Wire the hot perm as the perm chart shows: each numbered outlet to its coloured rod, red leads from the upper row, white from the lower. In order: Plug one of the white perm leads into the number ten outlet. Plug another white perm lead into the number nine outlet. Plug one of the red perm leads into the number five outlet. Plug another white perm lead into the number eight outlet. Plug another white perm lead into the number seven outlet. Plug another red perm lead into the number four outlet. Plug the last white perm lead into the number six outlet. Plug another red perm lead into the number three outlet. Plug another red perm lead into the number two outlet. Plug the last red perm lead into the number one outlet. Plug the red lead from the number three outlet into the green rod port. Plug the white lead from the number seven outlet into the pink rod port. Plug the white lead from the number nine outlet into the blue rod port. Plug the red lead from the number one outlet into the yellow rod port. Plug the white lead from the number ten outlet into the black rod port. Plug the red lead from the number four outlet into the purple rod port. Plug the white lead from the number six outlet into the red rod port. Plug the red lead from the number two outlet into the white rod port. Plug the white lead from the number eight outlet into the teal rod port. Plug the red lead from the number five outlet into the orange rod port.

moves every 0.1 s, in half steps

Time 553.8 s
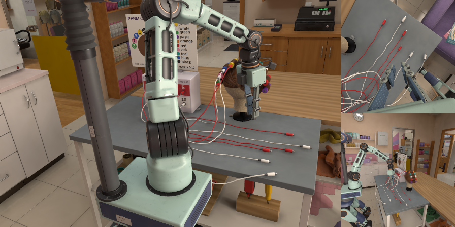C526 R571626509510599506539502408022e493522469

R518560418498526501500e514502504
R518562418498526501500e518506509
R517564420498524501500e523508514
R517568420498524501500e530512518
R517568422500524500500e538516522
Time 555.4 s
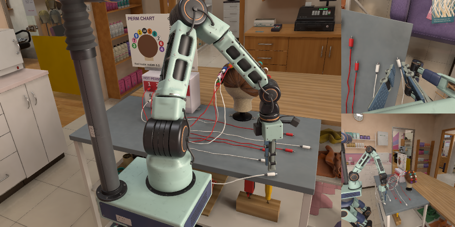C526 R579661472508600500500500400022e512530477

R497516497499500502500
R495532497501500504500
R497532497501500504500
R499524498499500504500
R499516502
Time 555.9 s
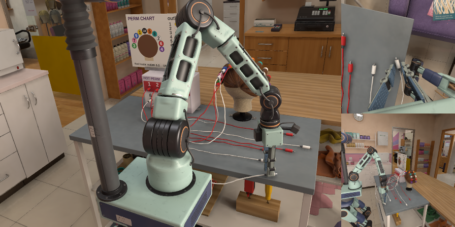C526 R579667471506600500500500400022e517533479

R500512500
hold
hold
hold
R499500502502498501478
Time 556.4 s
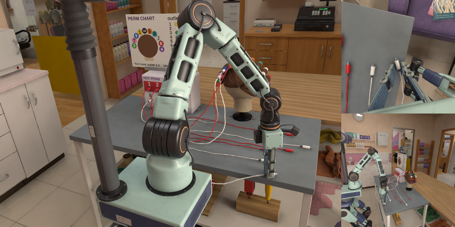C526 R578669472505600500500500400022e518534480

hold
R500500500500500500500
hold
hold
hold
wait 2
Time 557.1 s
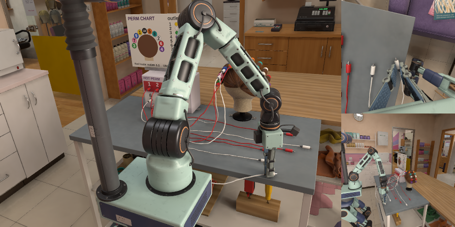C526 R578669472505600500500500400012e518533480

R501472504500496500500
R499442510500492500500
R493422525500484500500
R491416541498476499500e440470476
R488416555498472499500e444474479
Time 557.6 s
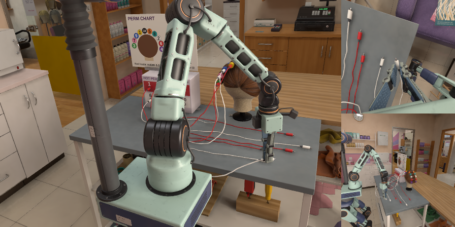C526 R577654477506600501512500401012e507527474

R485422566500470500500e453478475
R483430572499470502500
R483432580499470502500
R482438584500470500500
R480442584500470500500
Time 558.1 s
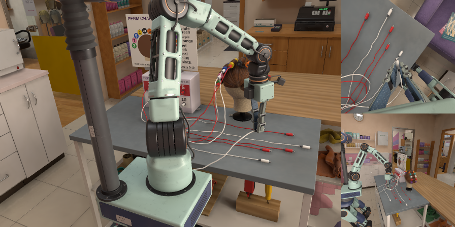C526 R573636495505600502537500407012e497522468

R478444585500472500500
R478446589500472500500
R478452589499470502500
R478454589501472502500
R478454589502472501500
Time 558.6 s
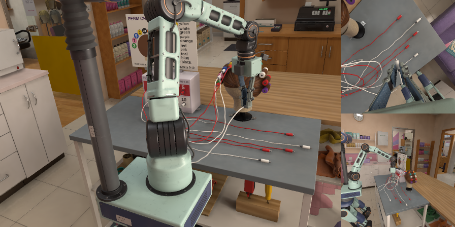C526 R567620521504600503563500422012e495524472

R478454591502470501500
R478456591502470501500e502524540
R478454589502472501500
R478454589500472500500
R482454584502474501500
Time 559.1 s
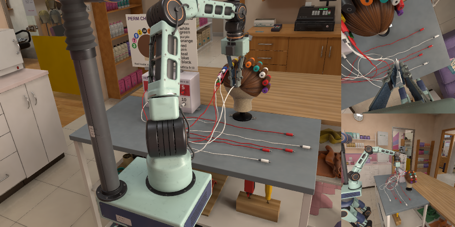C526 R561606546504600504582499442012e496530482

R483458572501476502500
R488462555501480502500
R493468535502488501500
R497476518
R498484508
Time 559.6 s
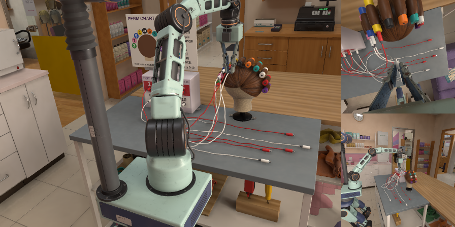C526 R558597559502600504589500455012e501536488

hold
hold
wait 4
R500502500
Re497496503
Re497488503
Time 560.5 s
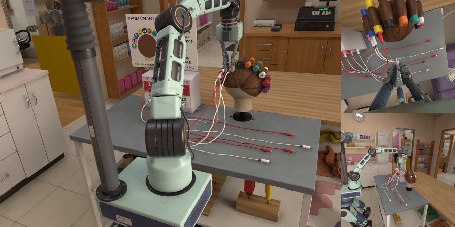C526 R558596559502600505589500455012e501536489

Re495480503
Re495476503
Re495470503
R500502500e495466503
Re495464503
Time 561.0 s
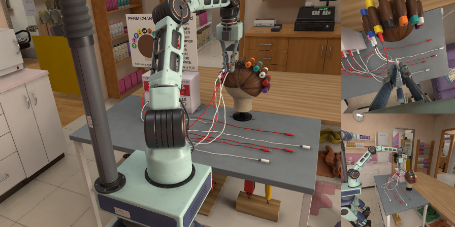C526 R558596559502600505589500455012e499529489

Re495464505
Re495462505
Re497464505
R498500499e497466505
Re497466505
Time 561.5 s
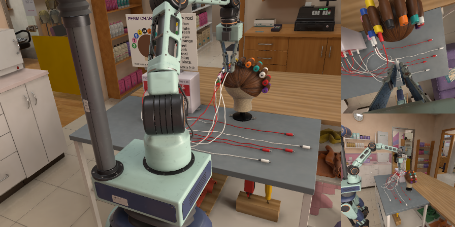C526 R558596559502600505589500455012e498519491

Re498468506
Re498474506
Re498480506
R501498498e499484504
Re501488502
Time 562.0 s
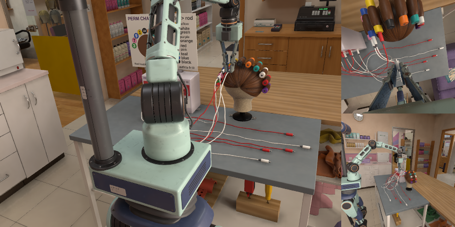C526 R558596559502600505589500455012e498512492

hold
hold
hold
hold
R519500524
R537502547
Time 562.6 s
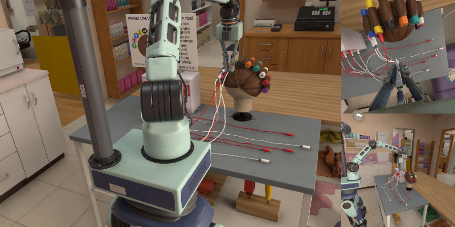C526 R559596561503600505589500455012e499513494

R544504561499498502500
R539502558
R531500547
R521500539
R513500528
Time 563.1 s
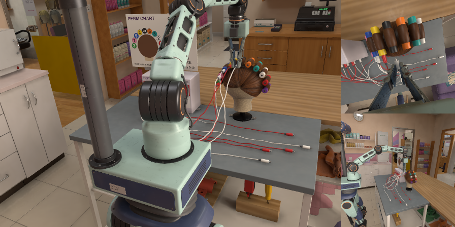C526 R568596575502600504590500456012e513529503

R509500519
R509500515
R507500514
R507500514502500501500
R508500517504500499500
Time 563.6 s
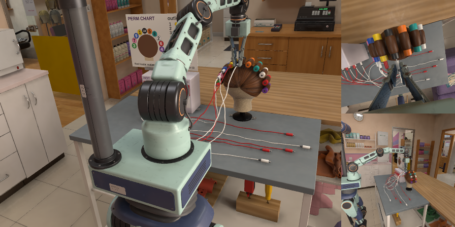C526 R570596578502600504590500456012e519536505

R509500519
R511500521505500497500
R509500521
hold
hold
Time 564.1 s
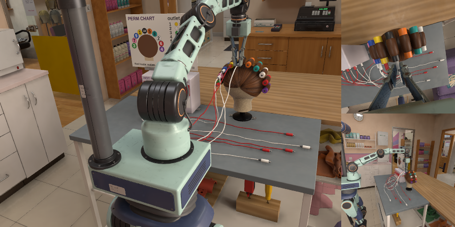C526 R571596580502600504590500455012e521539506

hold
hold
hold
hold
hold
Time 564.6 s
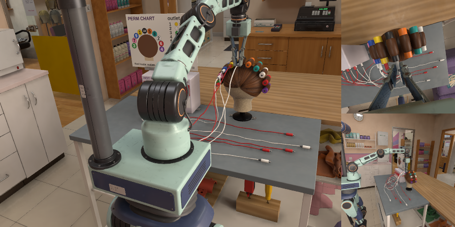C526 R571596580502600504589500455012e521539506

R504498509502500499500
R501498504500500500510
R501498502
hold
hold
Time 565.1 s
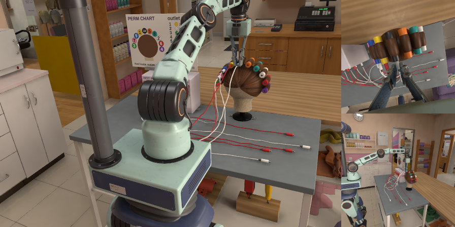C526 R571596580502600504589500455012e521539506

hold
R499498502
hold
hold
hold
hold
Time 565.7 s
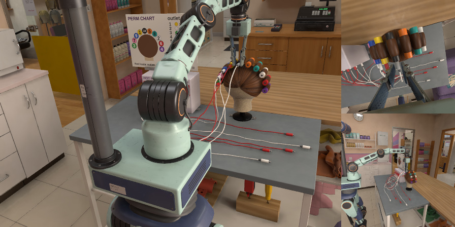C526 R571596580502600504589500455022e521538505

R496472491500502500500
R495448478500508500500
R506452460501520498500
R523482446501532496500
R537516446501538496500e469458486
